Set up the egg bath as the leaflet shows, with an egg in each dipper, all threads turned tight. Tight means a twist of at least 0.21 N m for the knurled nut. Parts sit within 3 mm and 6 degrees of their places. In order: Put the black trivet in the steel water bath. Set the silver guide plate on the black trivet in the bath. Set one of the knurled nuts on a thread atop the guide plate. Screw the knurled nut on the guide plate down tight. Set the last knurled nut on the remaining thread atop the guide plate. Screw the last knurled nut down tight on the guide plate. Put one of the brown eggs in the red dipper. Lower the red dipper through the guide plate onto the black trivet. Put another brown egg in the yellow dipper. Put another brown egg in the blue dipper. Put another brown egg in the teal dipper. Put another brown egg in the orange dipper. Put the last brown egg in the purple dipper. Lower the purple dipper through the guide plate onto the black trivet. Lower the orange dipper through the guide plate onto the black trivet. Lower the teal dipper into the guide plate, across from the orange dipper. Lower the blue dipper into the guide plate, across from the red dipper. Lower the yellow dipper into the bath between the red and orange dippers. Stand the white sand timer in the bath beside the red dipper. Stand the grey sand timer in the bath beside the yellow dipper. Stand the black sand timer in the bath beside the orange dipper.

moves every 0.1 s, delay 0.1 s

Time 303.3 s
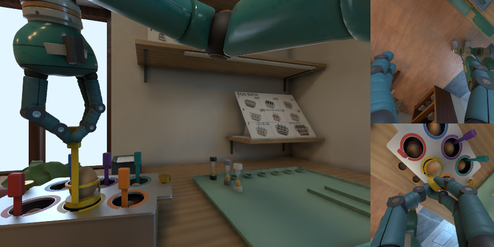C500 R455503310496597526551479584000t500492644i512510647m488498642e520452336 L392497168500600500570500572126t500575645i512426647m488426647e431460107 E454500

hold
hold
R499501500
R498504501
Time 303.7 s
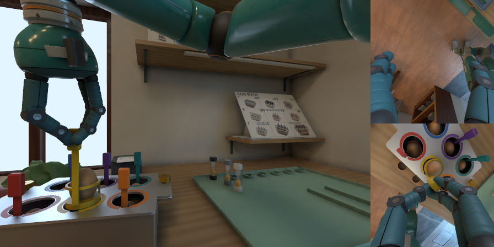C500 R455503310496597526551479584000t500492644i512510647m488498642e520452336 L392496167500600500570500572126t500575645i512426647m488426647e431460107 E454500

R498507500
R499508500
R500505500
hold
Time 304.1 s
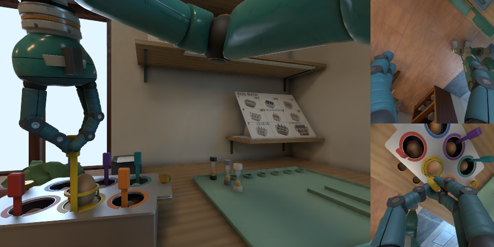C500 R455506310496597526550480584000t500492644i512510647m488498642e519453336 L392496167500600500570500572126t500575645i512426647m488426647e431460107 E454500

hold
R501507500
R501515500
R501520500
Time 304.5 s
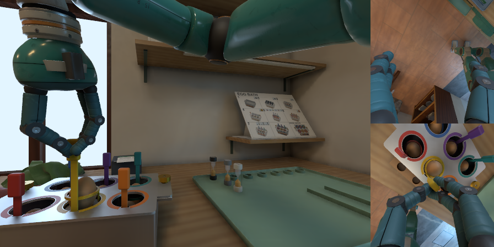C500 R455508310496597526551479584000t500492644i512510647m488498642e519454337 L392497167500600500570500572126t500575645i512426647m488426647e431460107 E454500

R500520499
R500518499
R500514500t500516492i500475486
R500511500
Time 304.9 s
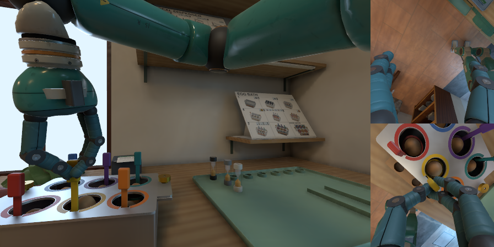C500 R455516310496597526551479584000t500492644i512510647m488498642e519459337 L392496167500600500570500572126t500575645i512426647m488426647e431460107 E454500

R500509500
R500506500
hold
hold
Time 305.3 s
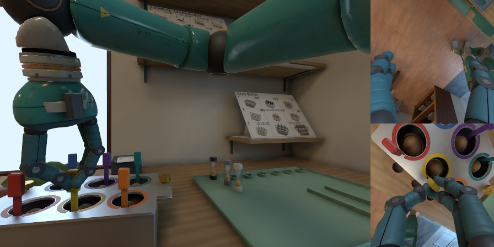C500 R455520310496597526551479584000t500492644i512510647m488498642e518461338 L392496167500600500570500572126t500575645i512426647m488426647e431460107 E454500

hold
R500499500501497499500t500511495i500480489m500496498
R500499500501495499500t500507497i500482491m500499500
Rt500505499i500485493m500501501
R500500500t500504499i500489496
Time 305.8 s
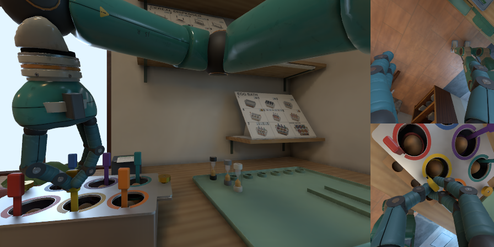C500 R455520310496596526547478585000t500491645i512510647m488498643e518461338 L392496167500600500570500572126t500575645i512426647m488426647e431460107 E454500

Rt500502499i500496498
Rt500500499i500501500m500500499
Rt500499499i500502499m500501499
Rt500497499i500503499m500503499
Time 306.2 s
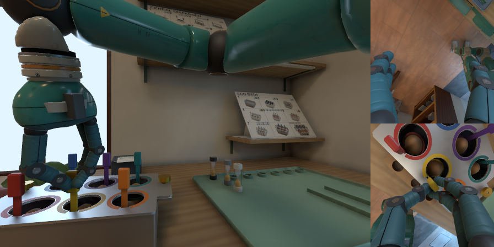C500 R455520310496596526547478586000t500490645i512511648m488499643e518461338 L392496167500600500570500572126t500575645i512426647m488426647e431460107 E454500

Rt500496500i500503499m500505500
Rt500496501i500504500m500511503
Rt500496501i500503500m500512504
Ri500501500m500511503
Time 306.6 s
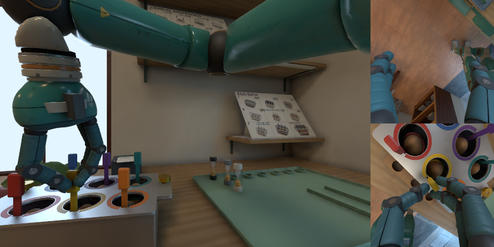C500 R455520310496596527547478586006t500486645i512514647m488504643e518461338 L392496167500600500570500572126t500575645i512426647m488426647e431460107 E454500

Rm500507502
hold
hold
hold
hold
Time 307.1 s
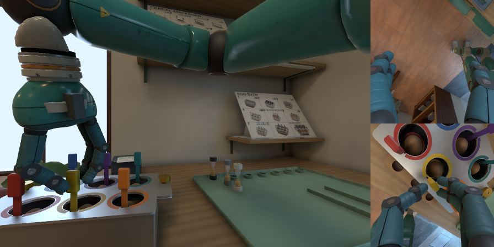C500 R455520310496596527547478586017t500483645i512516647m488516646e518461338 L392496167500600500570500572126t500575645i512426647m488426647e431460107 E454500

Rt500497500i500502500m500503500
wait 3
R500499500499501500500
R500499500497505500500
R500499501496507500500t500505500i500495500m500495500
R500499501496508500500
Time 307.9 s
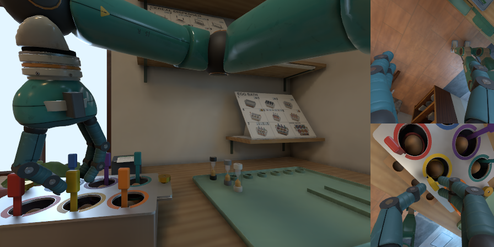C500 R455519310497597525549480585020t500481645i512518647m488518646e519461338 L392496167500600500570500572126t500575645i512426647m488426647e431460107 E454500

R500499500497506500500t500505500i500495500
R500499500t500505500i500494500m500495500
Rt500505500i500494500m500495500
Rt500505500i500494500m500495500
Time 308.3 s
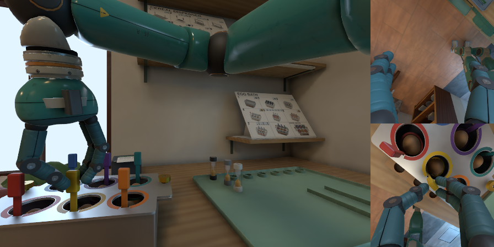C500 R455519310499598521556483581009t500486645i512513647m488513647e519461338 L392496167500600500570500572126t500575645i512426647m488426647e431460107 E454500

Rt500500499i500499499m500495500
Rt500499500m500495500
Rt500505498i500494498m500497499
Rt500515494i500487495m500492496
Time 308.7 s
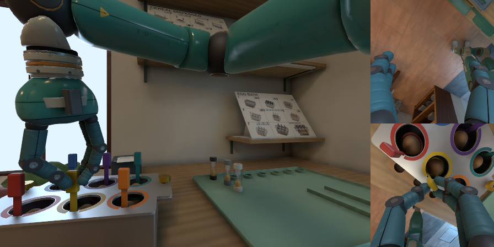C500 R455519310499598521556483581004t500488645i512511647m488507647e519461338 L392496167500600500570500572126t500575645i512426647m488426647e431460107 E454500

Rt500522489i500481492m500487492
Rt500522488i500479490m500487492
Rt500520489i500478490m500490495
Rm500492496
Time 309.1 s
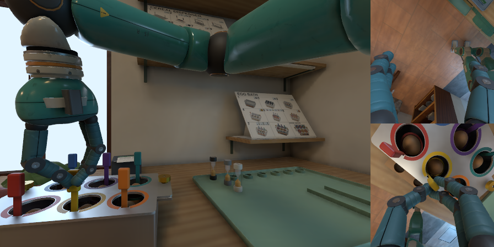C500 R455519310499598521556483581000t500493644i512511647m488499642e519461338 L392496167500600500570500572126t500575645i512426647m488426647e431460107 E454500

R500499500500498500500i500478489
R500497500500493501500
R501497501500491501500
R501501501500494500500
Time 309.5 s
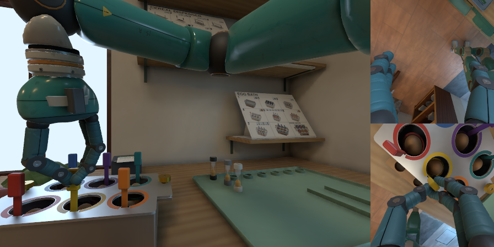C500 R455518310497598521551484585000t500493644i512511647m488499642e520461338 L392496167500600500570500572126t500575645i512426647m488426647e431460107 E454500

R500503500500497500500
hold
hold
hold
R501501499500498499500t500516492i500480491m500495497
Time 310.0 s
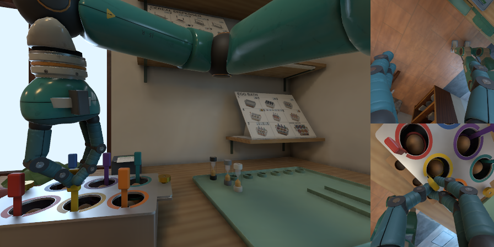C500 R455519311496598521547484587000t500493644i512511647m488499642e521461339 L392496167500600500570500572126t500575645i512426647m488426647e431460107 E454500

R500501498500496499500t500512495i500484493m500498499
R500500499500496499500t500509496i500486494m500501500
R500500500t500506497i500490496
Rt500502499i500496499m500499500
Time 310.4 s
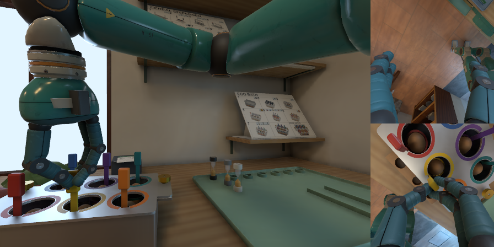C500 R455519310496598521543483589000t500492645i512511647m488500643e520461339 L392497167500600500570500572126t500575645i512426647m488426647e431460107 E454500

Rt500500499i500501500m500499500
Rt500499500i500502500m500501500
Rt500498500i500503500m500503500
Rt500496500i500504500m500504500
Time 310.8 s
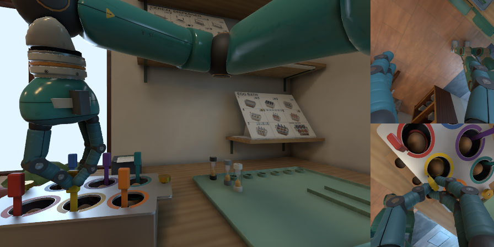C500 R455519310496598521543483589000t500490645i512513648m488501643e520461339 L392496167500600500570500572126t500575645i512426647m488426647e431460107 E454500

Rt500493500i500504499m500510502
Ri500502499m500511502
Rm500510502
Rm500506502
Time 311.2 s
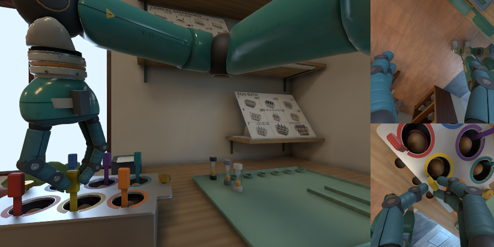C500 R455519310496598521543483589012t500484645i512516647m488510645e520461339 L392496167500600500570500572126t500575645i512426647m488426647e431460107 E454500

Rt500500501m500504502
Rm500502501
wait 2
R500491500
R501481501500502500500e502486498
